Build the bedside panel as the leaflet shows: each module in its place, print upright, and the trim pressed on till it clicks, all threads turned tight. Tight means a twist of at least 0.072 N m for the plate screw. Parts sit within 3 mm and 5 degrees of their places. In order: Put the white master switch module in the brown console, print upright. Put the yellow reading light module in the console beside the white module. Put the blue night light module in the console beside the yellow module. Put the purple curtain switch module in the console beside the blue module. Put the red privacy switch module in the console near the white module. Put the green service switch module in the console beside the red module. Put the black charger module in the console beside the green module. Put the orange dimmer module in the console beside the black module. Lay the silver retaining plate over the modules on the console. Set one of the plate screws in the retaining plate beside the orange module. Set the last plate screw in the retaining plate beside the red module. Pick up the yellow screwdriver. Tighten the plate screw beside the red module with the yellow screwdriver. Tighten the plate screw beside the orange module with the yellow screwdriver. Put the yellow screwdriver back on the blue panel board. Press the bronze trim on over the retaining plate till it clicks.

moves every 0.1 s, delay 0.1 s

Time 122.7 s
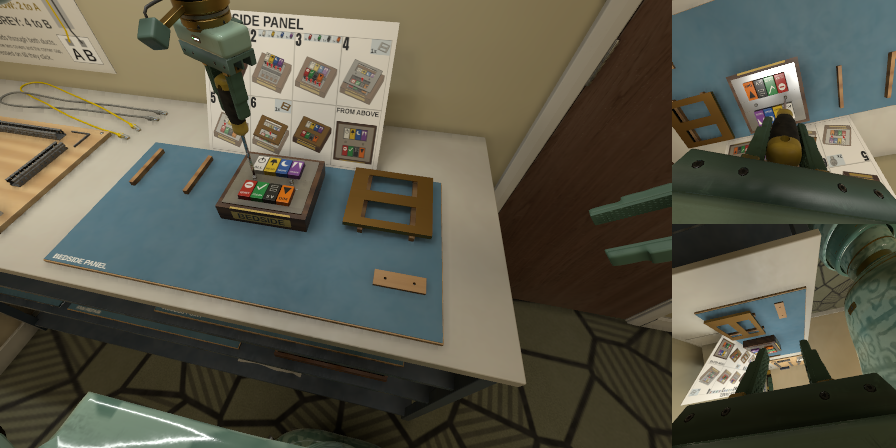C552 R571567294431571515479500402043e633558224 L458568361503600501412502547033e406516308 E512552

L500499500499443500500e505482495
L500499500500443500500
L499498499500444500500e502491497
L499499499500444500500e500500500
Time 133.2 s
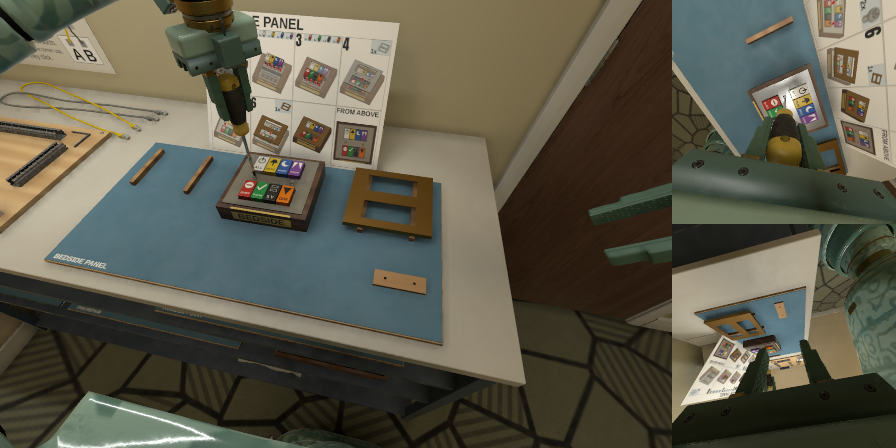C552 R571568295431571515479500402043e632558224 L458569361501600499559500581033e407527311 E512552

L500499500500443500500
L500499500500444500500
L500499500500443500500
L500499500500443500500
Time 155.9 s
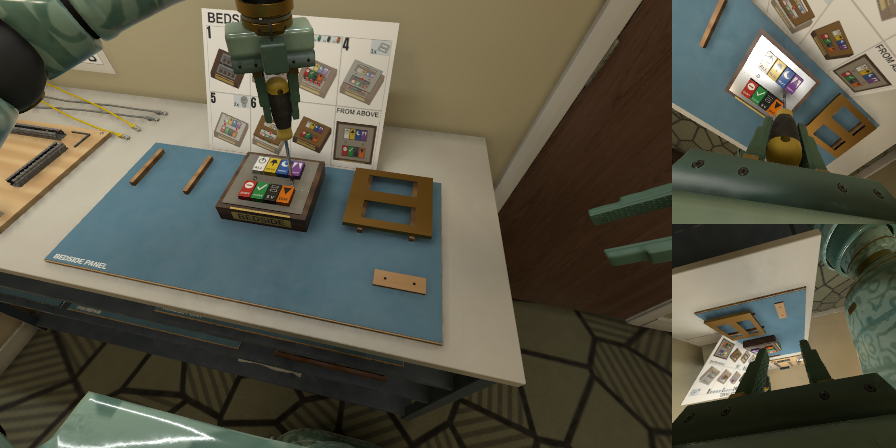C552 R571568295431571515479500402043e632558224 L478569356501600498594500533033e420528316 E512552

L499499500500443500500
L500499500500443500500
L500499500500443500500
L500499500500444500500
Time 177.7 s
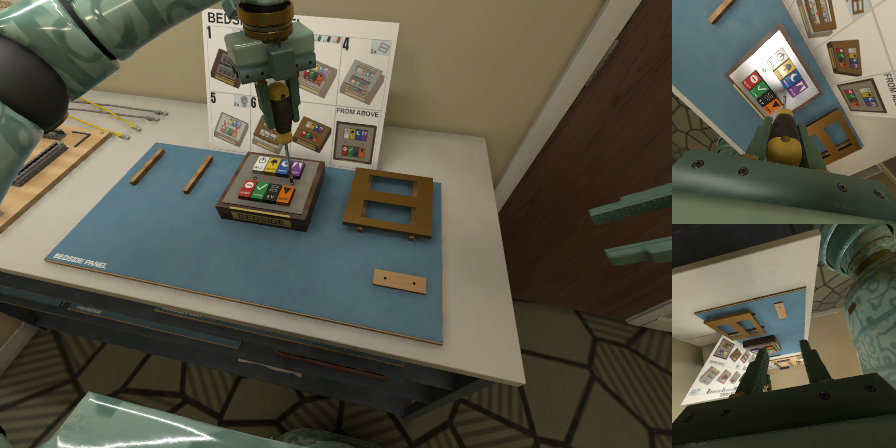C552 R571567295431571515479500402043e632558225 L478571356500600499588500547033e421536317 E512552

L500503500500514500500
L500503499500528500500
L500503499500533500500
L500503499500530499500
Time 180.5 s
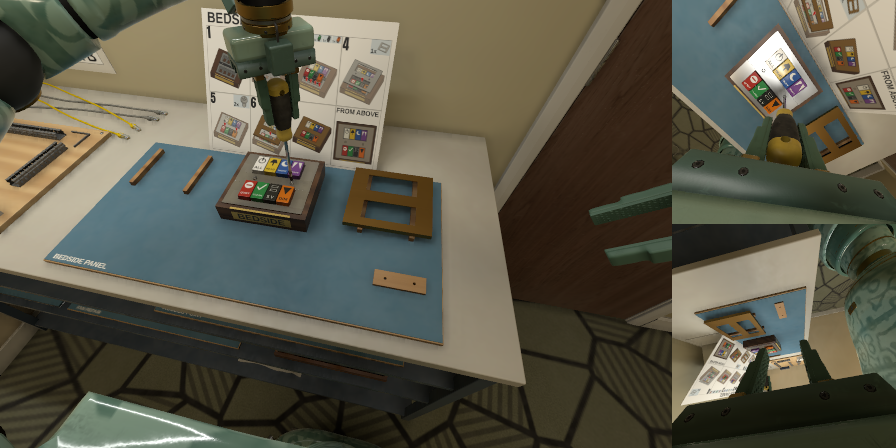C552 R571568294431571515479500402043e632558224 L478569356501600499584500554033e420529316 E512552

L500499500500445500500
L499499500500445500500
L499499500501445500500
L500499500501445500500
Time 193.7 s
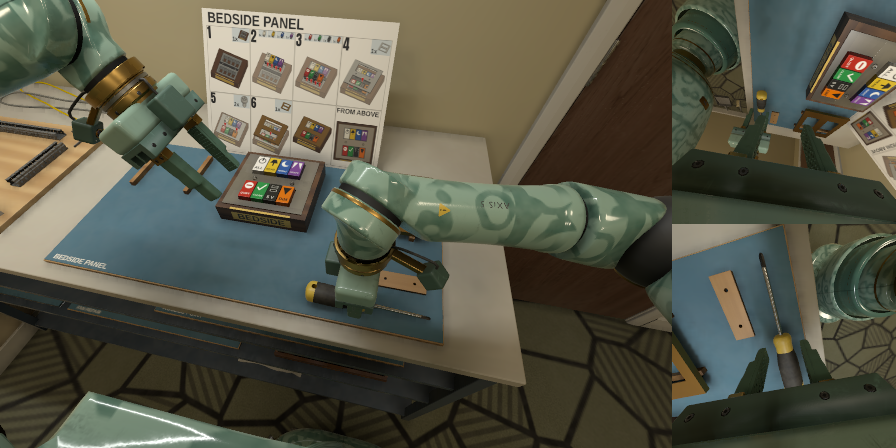C552 R509607296500600500477500403044e582557287 L466575325550586490521499598050e383546294 E512552

R547482494 L545520519504500514500
R552486492499500500500 L544519518504500513500
R553486492 L544519518504500513497
R552486492 L543519518503500514500
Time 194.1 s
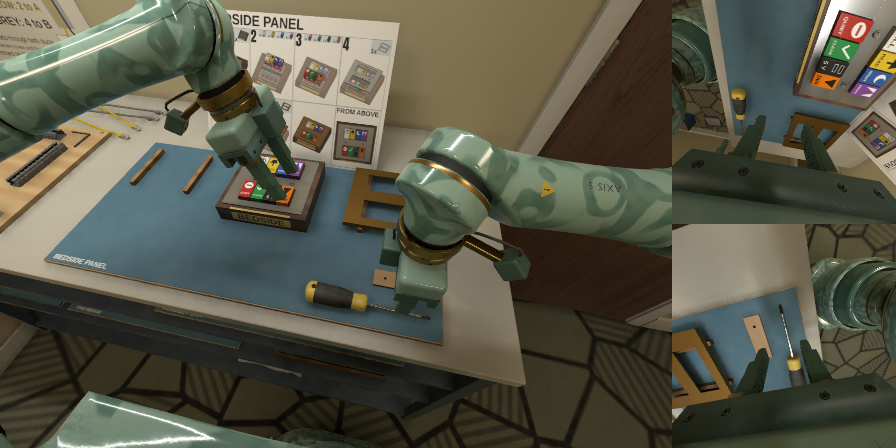C552 R526600294499600500477500403044e597553281 L483582332534594493522499598050e399547307 E512552

R552487492 L543519519503500514500
R552487492 L543519518504500513500
R552486492 L542518518504500512500
R552486492 L540518518503500510500
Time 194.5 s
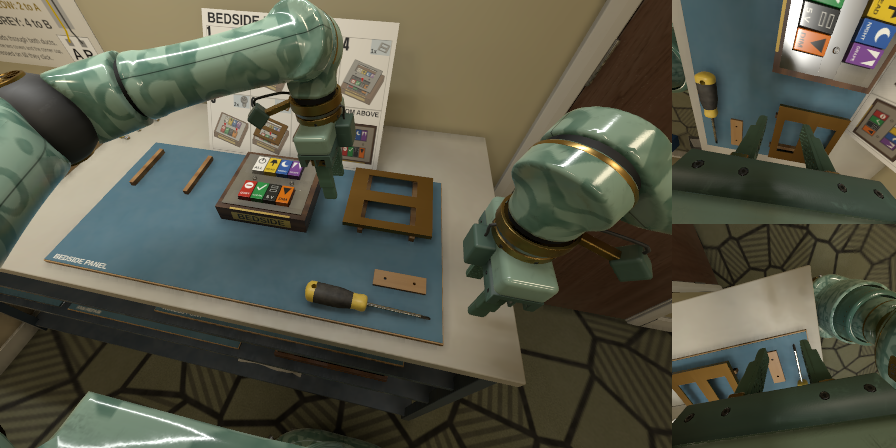C552 R551593290499600500477500403044e620546261 L504592340512599498522500598047e433545318 E512552

R552487493 L539517516503500508500
R552486493 L537518515502500505500
R552486493 L534517514502500503500
R550487493500500500500 L527514511
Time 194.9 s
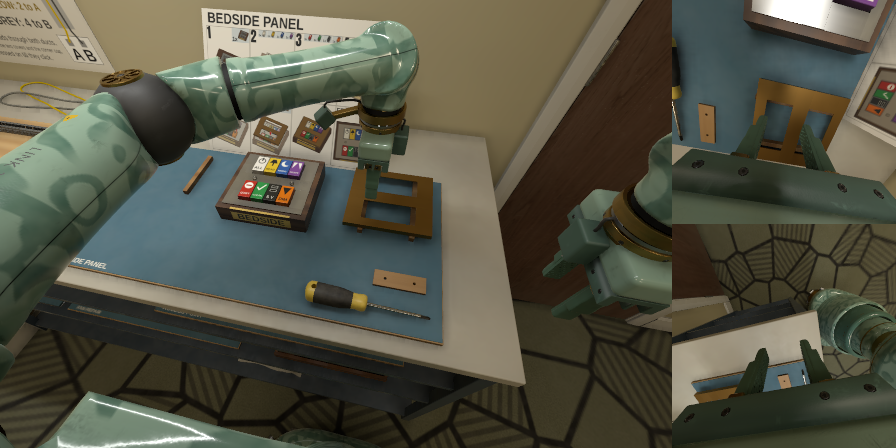C552 R571588287500600500477500403044e629542245 L519598347502600500522500598047e451546317 E512552

R547488493 L521511508
R538490494 L512506505
R526493496
R513496499 L499500501
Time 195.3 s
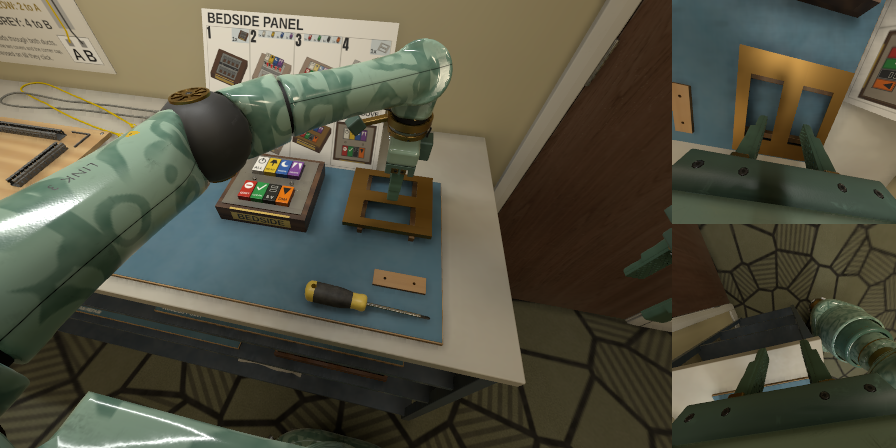C552 R593583284499600500477500403044e635538225 L529603350501600501522499598047e465548314 E512552

R504498500
hold
hold
L499506500
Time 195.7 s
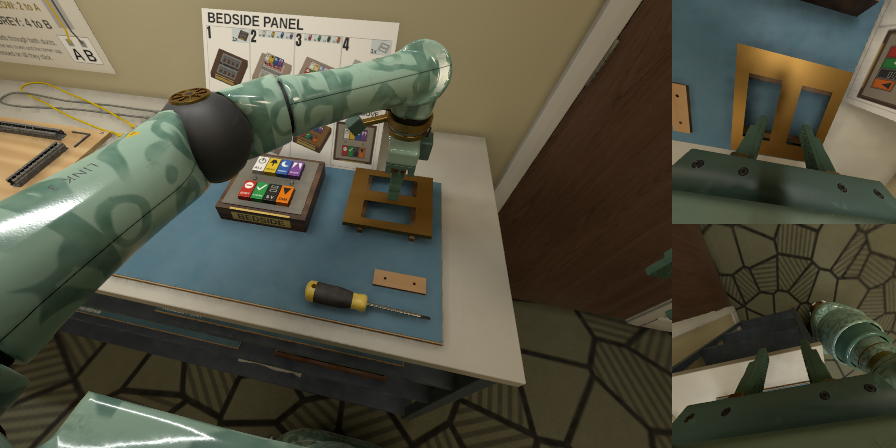C552 R595582284500600500477500403044e635538224 L528603350501600501522499598047e465549314 E512552

L499513500499500500500
L499515500
L499514500
L499512500
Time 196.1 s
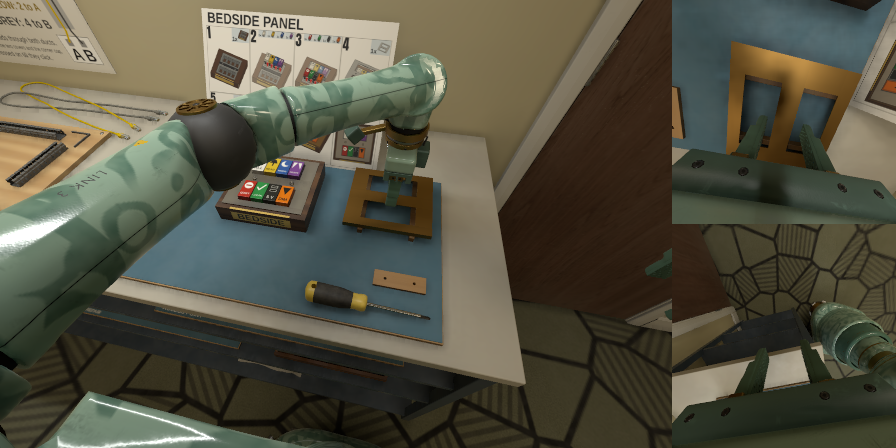C552 R595582284500600500477500403044e635538225 L528609351501600500522500598047e465552313 E512552

L499510499
L500506499
hold
hold
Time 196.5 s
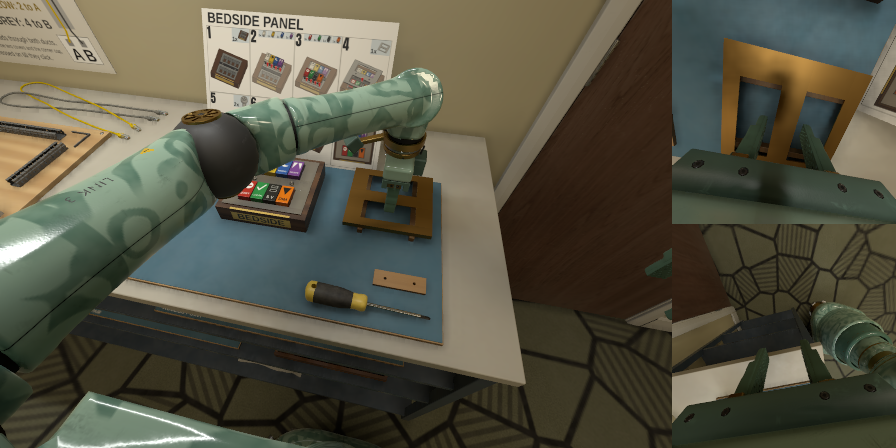C552 R595582284500600500477500403044e635538225 L528612350501600500522500598047e466553313 E512552

L499499500500500500475
hold
L500499500
hold
L500497499
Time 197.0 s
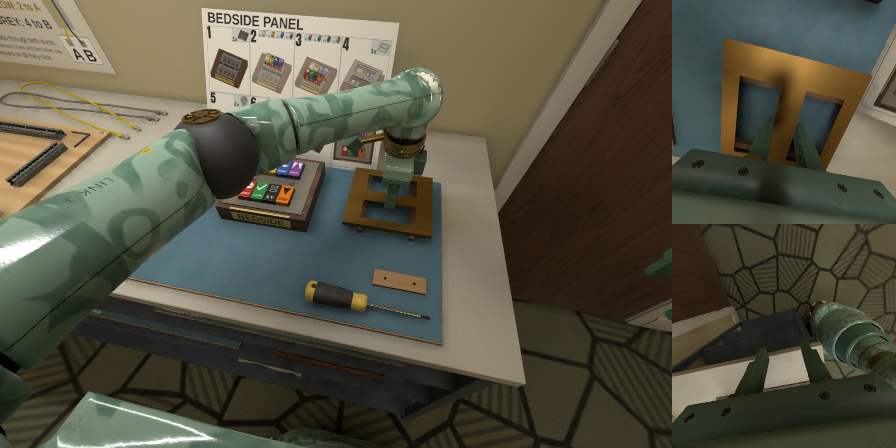C552 R595582284500600500477500403044e635538225 L528612351501600500522500598028e466554313 E512552

L500487499500500500490
L499475500
L497467500
L492466500
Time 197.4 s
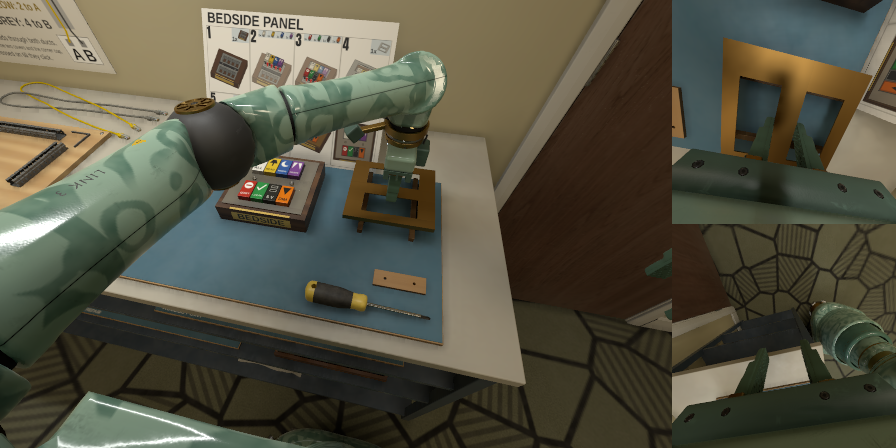C552 R595582284500600500477500403044e635538225 L528603351501600500522500598028e464549314 E512552

L477475502
L461487505
L452496506
L450500506499499500500e451500505
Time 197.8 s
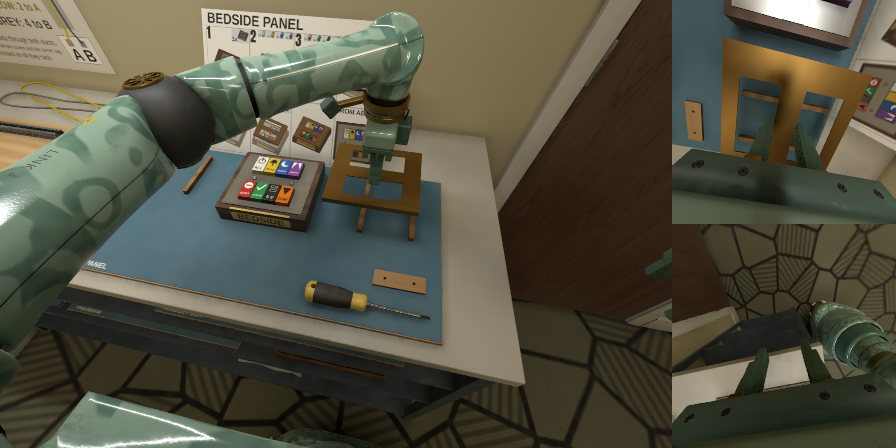C552 R595582284500600500477500403044e635538224 L514597353501600501522499598028e449546318 E512552

L449502505e451499502
L449502505
L448502505
L449502505
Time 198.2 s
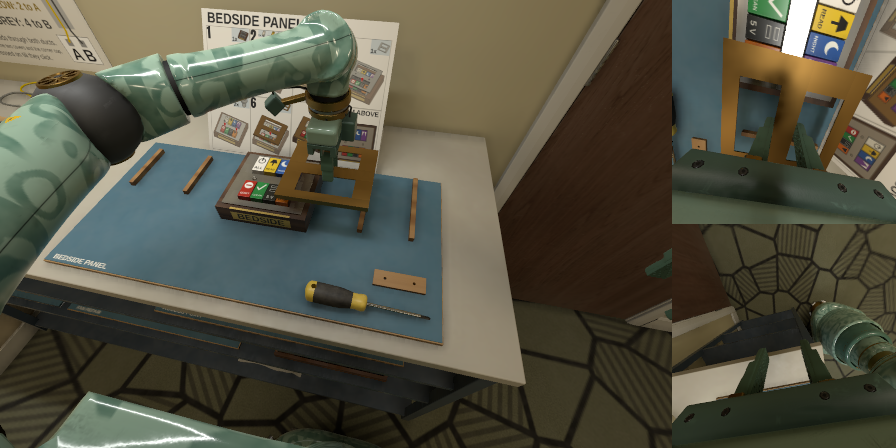C552 R595582284500600500477500403044e635538224 L492597355501600500521499598028e429546318 E512552

L450502506
L453501506
L461500504
L472500502
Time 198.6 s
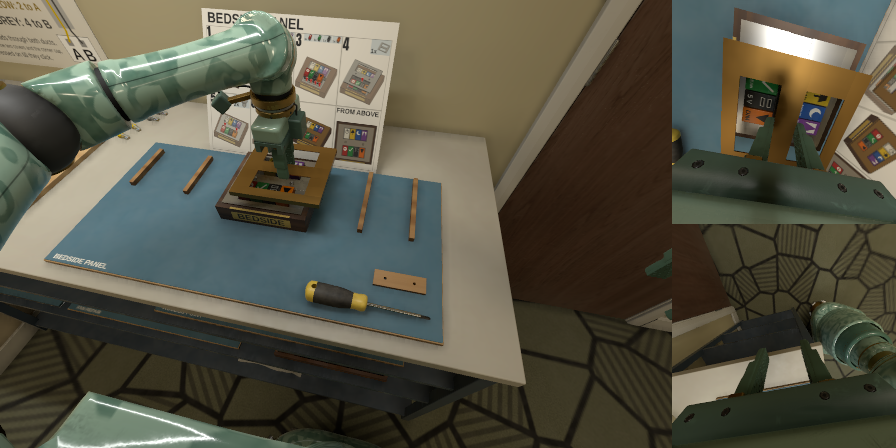C552 R595582284500600500477500403044e635538224 L472598358501600500521499598028e414547314 E512552

L485500501
hold
hold
L500499500501499500500
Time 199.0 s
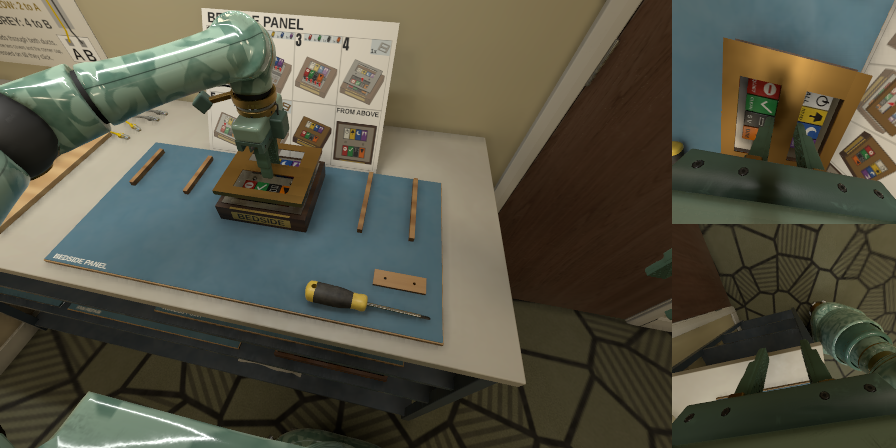C552 R595582284500600500477500403044e635538224 L468598359501600500521500598028e411548313 E512552

hold
L500499499500500500500
hold
L500500500
L499503500
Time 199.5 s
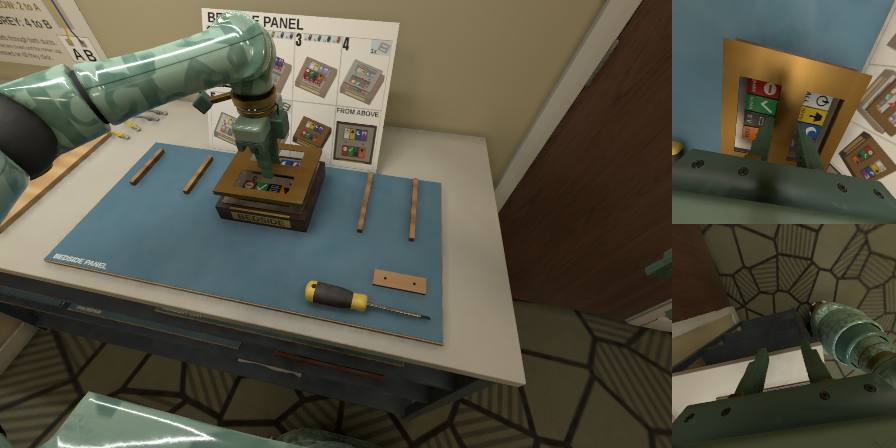C552 R595582284500600500477500403044e635538225 L468598359501600501521499598028e411548313 E512552

L499506499
L499508499
L500508500500501500500
L500507500
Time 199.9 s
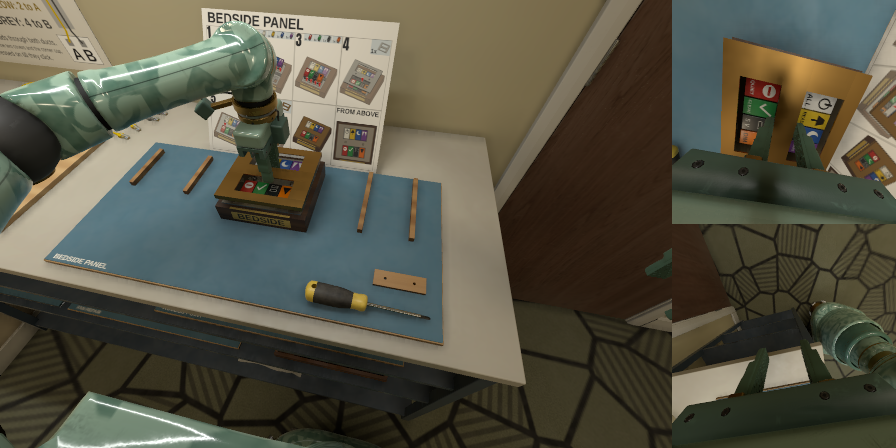C552 R595582284500600500477500403044e635538225 L468602359501600500521499598028e411550313 E512552

L500506500
L500503499501500500500
hold
hold
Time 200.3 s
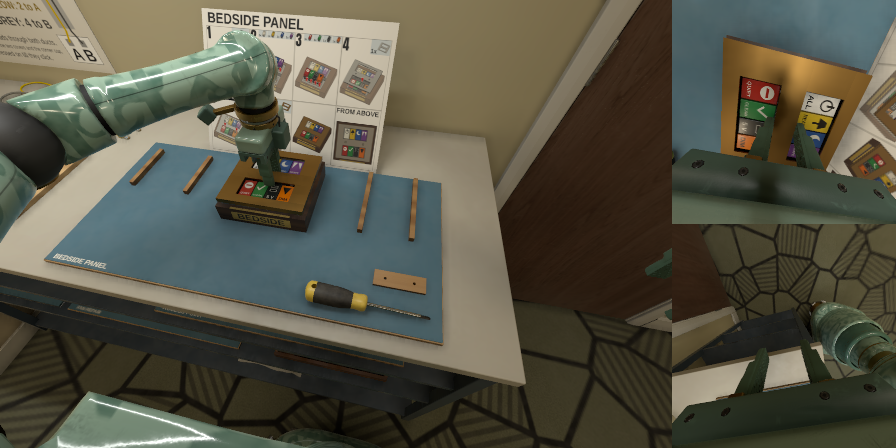C552 R595582284500600500477500403044e635538225 L468604359501600501522499598028e411551313 E512552

L500500500
L500500500500500500510
L500500500500500500505
hold
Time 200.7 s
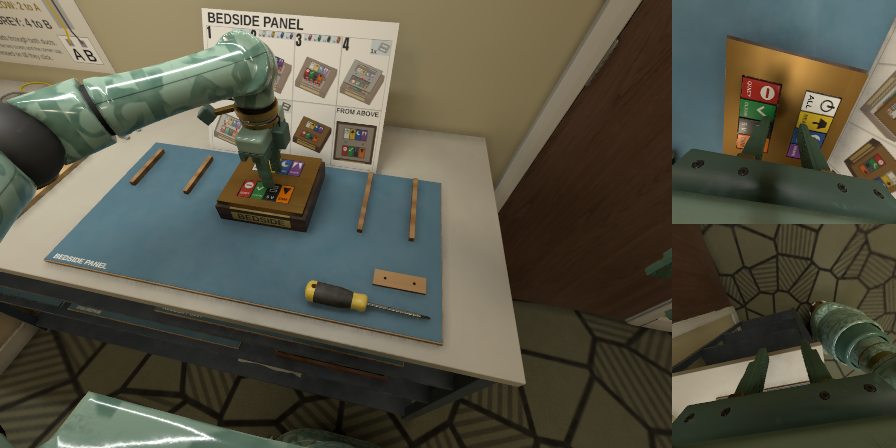C552 R595582284500600500477500403044e635538225 L468604359501600501522499598034e411551313 E512552

L500498500
L500496500500500500467
hold
hold
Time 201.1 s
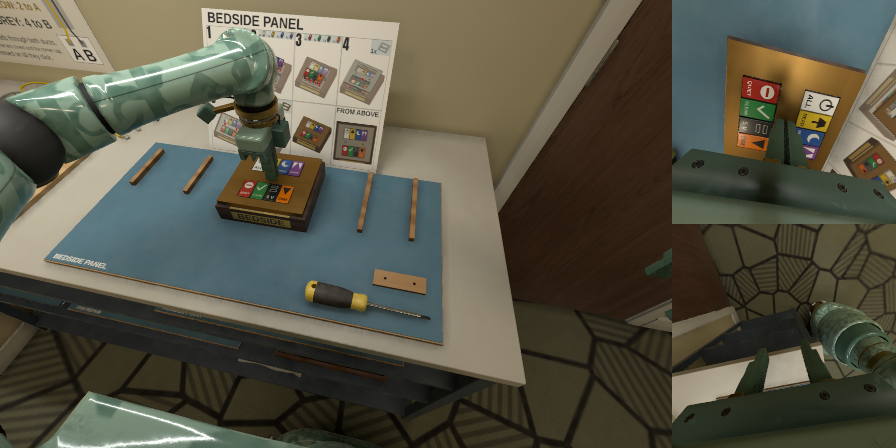C552 R595582284500600500477500403044e635538225 L468603359501600500522499598000e411550313 E512552

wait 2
L500502499
L500504499
L500504499
L500503500
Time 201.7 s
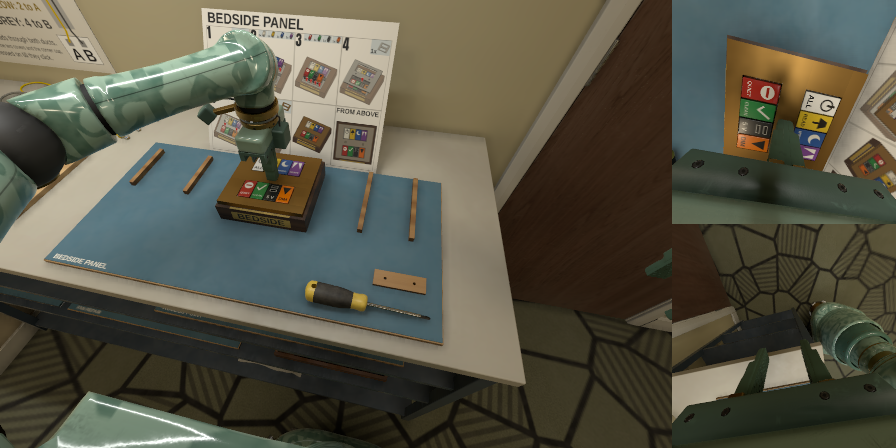C552 R595582284500600500477500403044e635538225 L468604359501600501522499598000e411551313 E512552

L500503500
hold
hold
L500506499
L500509499
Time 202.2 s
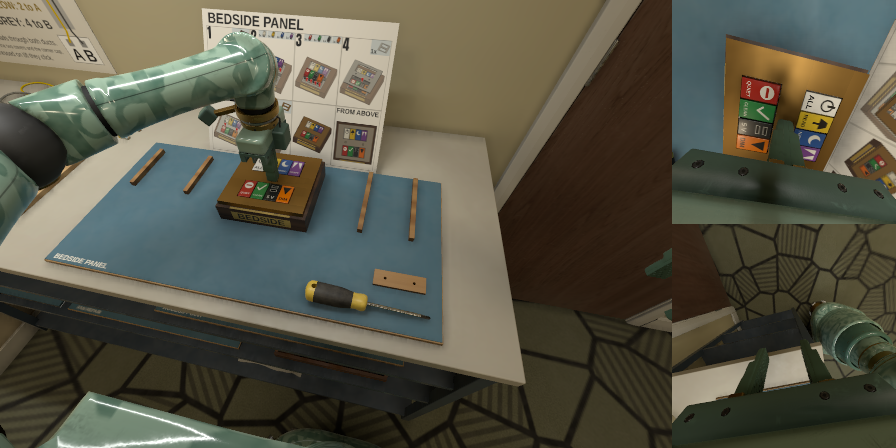C552 R595582284500600500477500403044e635538225 L468604359501600501522499598000e411551313 E512552

L500513499
L499516500
hold
hold
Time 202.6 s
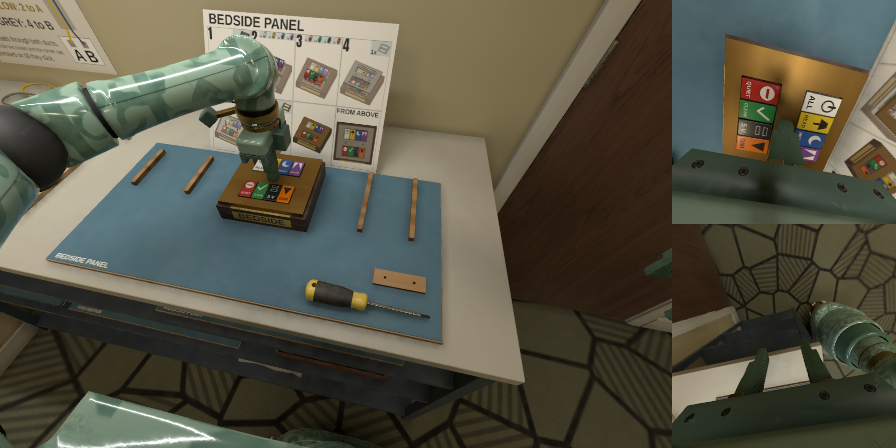C552 R595582284500600500477500403044e635538226 L468604360501600501522498598000e411552314 E512552

L500515500
hold
L500514500
L500506500
L500497500500500500510
L500484500500500500500
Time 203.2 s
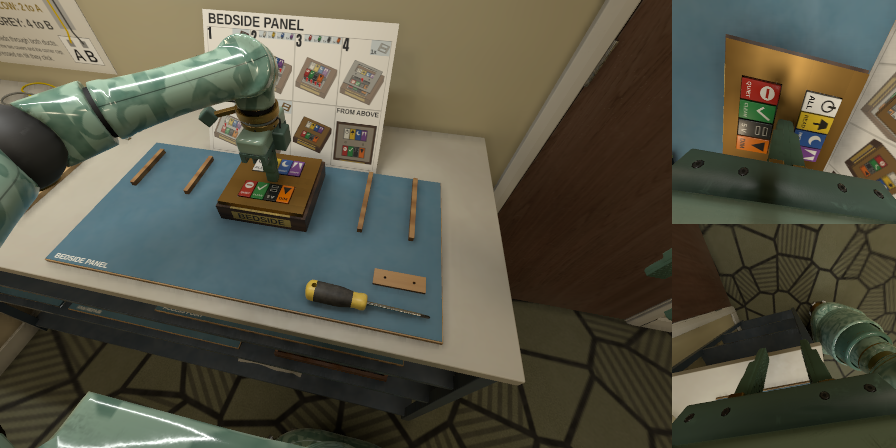C552 R595582284500600500477500403044e635538225 L468604359501600501522499598000e411551313 E512552

L500470499500500500524
L498459492
L496454485500499500513
L493456477
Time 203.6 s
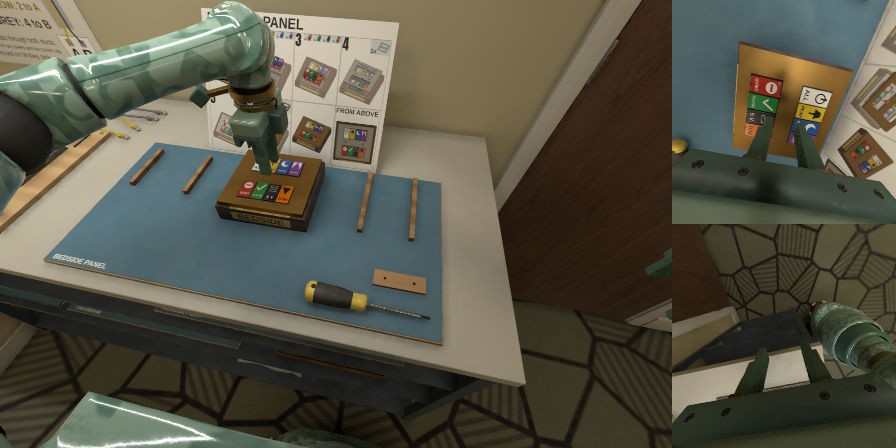C552 R595582284500600500477500403044e635538225 L468593357501600501522499598030e410545313 E512552

L492462471500500500507
L493471473
L495480480499500500500
L498489489
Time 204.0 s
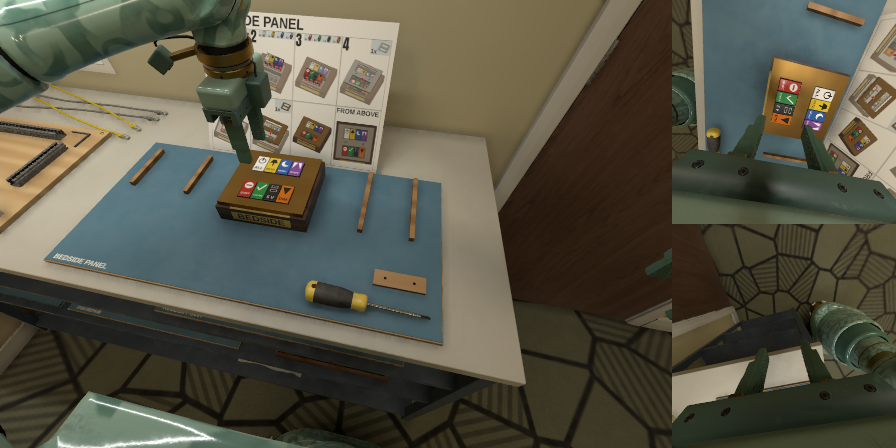C552 R595582284500600500477500403044e635538225 L465576346501600502521498598050e402533309 E512552

L499497496
hold
hold
hold
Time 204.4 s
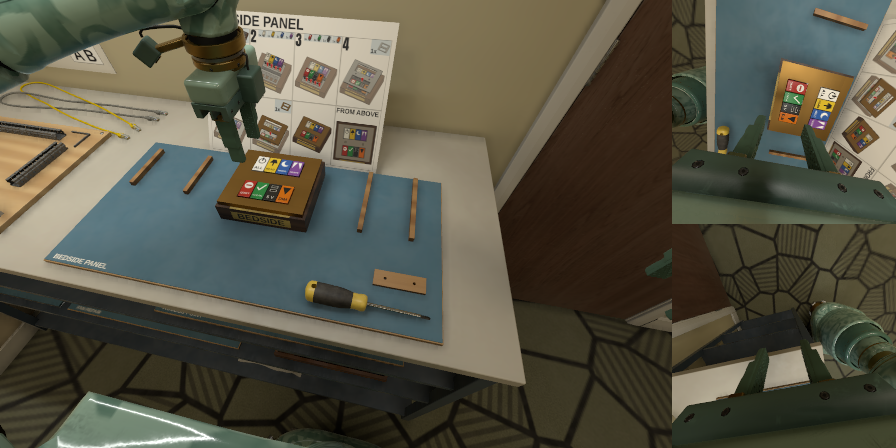C552 R595582284500600500477500403044e635538225 L464574344501600501521499598050e401532309 E512552

hold
hold
hold
hold
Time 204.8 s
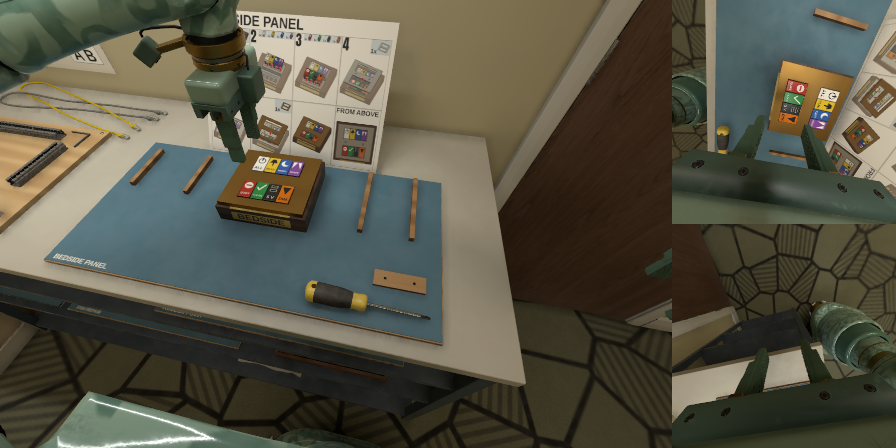C552 R595582284500600500477500403044e635538225 L464574344501600501521499598050e401532309 E512552

hold
hold
hold
hold
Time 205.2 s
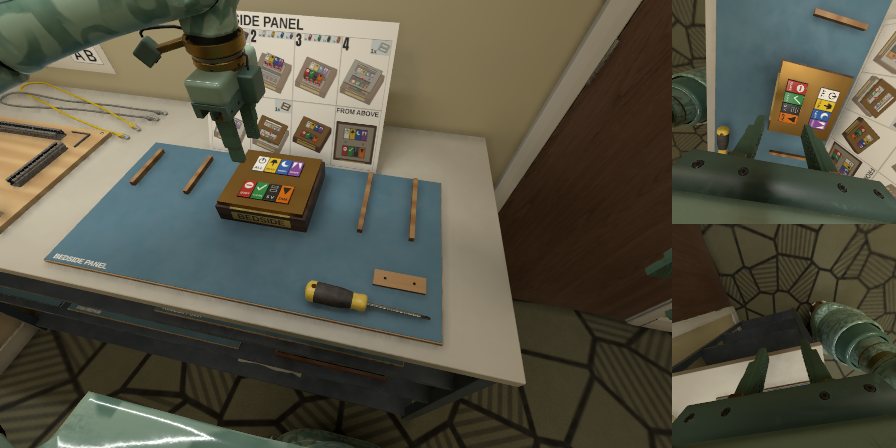C552 R595582284500600500477500403044e635538225 L464574344501600501521499598050e401532309 E512552

done
